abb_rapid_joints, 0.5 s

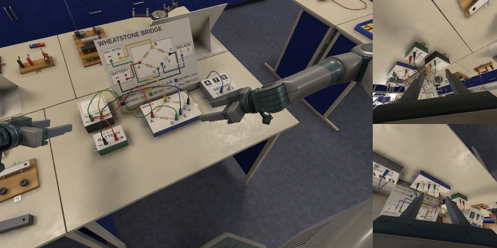R joints 75 43 -93 132 31 -68 70, 588 -77 193, 61 35 -71, -49 87 1, 70. L joints 72 65 -78 85 104 -44 -31, 744 419 213, 54 -46 -71, 64 77 0, 70. Torso joints 833. Base. Camera 171 249 828, 51 -29 -81, -46 -89 3
T_ROB_R: MoveAbsJ [75.4,42.7,-93.3,132.2,31.4,-67.5,70.2], vmax, fine, tool0;
T_ROB_R: g_MoveTo 69.7;
T_ROB_L: MoveAbsJ [72.1,65.0,-77.8,84.6,104.1,-43.9,-30.7], vmax, fine, tool0;
T_ROB_L: g_MoveTo 69.8;
Set_torso [833.2];
Set_base [0.0,0.0,0.0];

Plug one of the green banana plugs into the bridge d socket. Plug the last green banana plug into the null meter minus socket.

Stop;
